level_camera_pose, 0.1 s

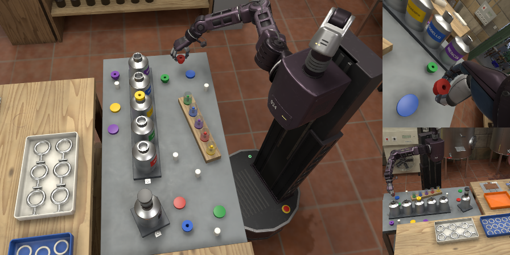R -11 1144 1108, 0 100 0, -97 0 -23, 35, tips 13 15 104, 20 62 105, 6 63 105, -8 34 51, -17 33 46. Base. Camera 1250, 3 85 53, 100 -4 0
R497786527500600500403500477035t500500500i500500500m500500500r500500500l500500500 B500500500

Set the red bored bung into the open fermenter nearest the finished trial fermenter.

R494780515500600500405500468019t501513497i499494499m499495499r500500498l500500499
